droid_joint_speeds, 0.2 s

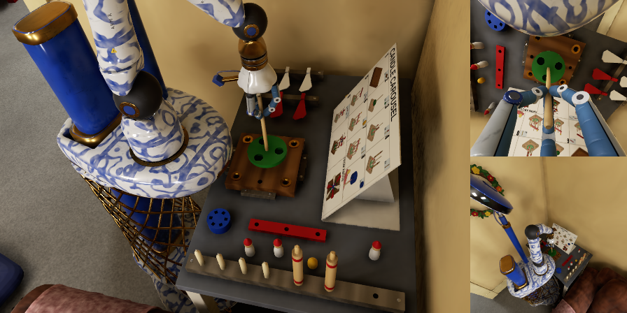R joints -19 -2 19 138 1 43 -56, 279 171 1016, 0 0 -100, -5 100 0, 4, tips 0 -10 146, 8 5 147, -9 5 146. Torso joints 579. Base. Camera 685 -429 1694, -43 49 -75, 84 52 -14

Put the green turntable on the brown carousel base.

[-0.08, 0.11, 0.09, 0.08, -0.05, -0.18, 0.21, 0.93, 0.000, 0.000, 0.000, 0.000, 0.000, 0.000, 0.000, 0.000, 0.000, 0.000, 0.000, 0.000, 0.00]
